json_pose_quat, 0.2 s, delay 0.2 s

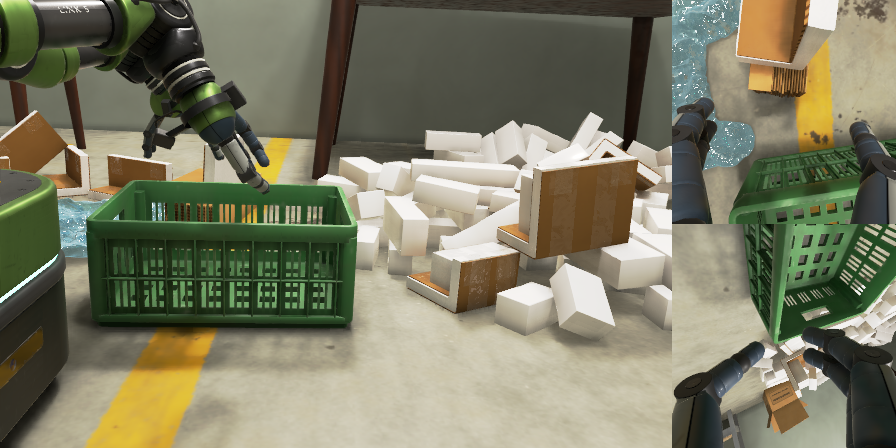R 456 279 255, 48 46 -74, -26 89 39, 36, tips 0 -27 145, 12 26 147, -12 26 146. L 263 697 213, 6 40 -91, 99 -16 0, 126, tips 0 74 145, 12 -73 147, -12 -73 146. Camera 544 -577 419, 3 96 -26, 100 -2 5
{"right": {"position": [0.456, 0.279, 0.255], "rotation": [0.275, -0.070, 0.931, 0.229], "gripper": 0.036, "thumb": [0.000, -0.027, 0.145], "index": [0.012, 0.026, 0.147], "middle": [-0.012, 0.026, 0.146]}, "left": {"position": [0.263, 0.697, 0.213], "rotation": [0.137, -0.744, -0.635, -0.159], "gripper": 0.126, "thumb": [0.000, 0.074, 0.145], "index": [0.012, -0.073, 0.147], "middle": [-0.012, -0.073, 0.146]}}

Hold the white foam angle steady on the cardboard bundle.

{"right": {"position": [0.457, 0.278, 0.257], "rotation": [0.276, -0.069, 0.931, 0.228], "thumb": [0.000, -0.028, 0.146], "index": [0.012, 0.025, 0.147], "middle": [-0.012, 0.025, 0.147]}, "left": {"position": [0.265, 0.668, 0.259], "rotation": [0.135, -0.744, -0.635, -0.157]}}
